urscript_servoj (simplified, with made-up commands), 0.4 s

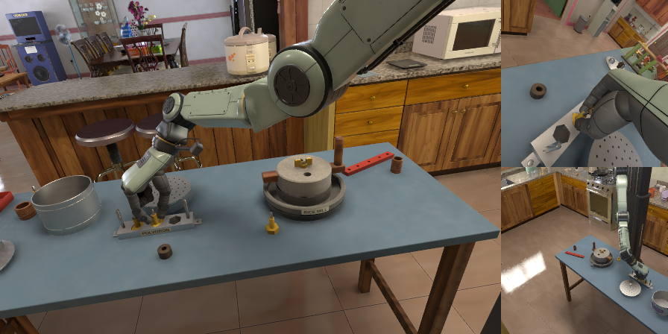R joints -61 39 40 39 -69 -80, 283 620 41, -3 2 -100, -64 77 3, 3, tips 20 40 148, 22 71 150, 8 54 76, -14 52 68. Torso joints 654. Camera -235 251 479, 85 19 -49, 17 -98 -9
servoj([-1.0563, 0.6855, 0.6994, 0.6790, -1.2109, -1.4011])
rq_move(249)
set_thumb([0.020, 0.040, 0.148])
set_index([0.022, 0.071, 0.150])
set_middle([0.008, 0.054, 0.076])
set_ring([-0.014, 0.052, 0.068])
set_torso([0.654])

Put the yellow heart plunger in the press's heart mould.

servoj([-1.0555, 0.6216, 0.9181, 0.6451, -1.3111, -1.2856])
rq_move(232)
set_thumb([0.020, 0.035, 0.148])
set_index([0.021, 0.076, 0.150])
set_middle([0.008, 0.053, 0.077])
set_ring([-0.014, 0.052, 0.069])
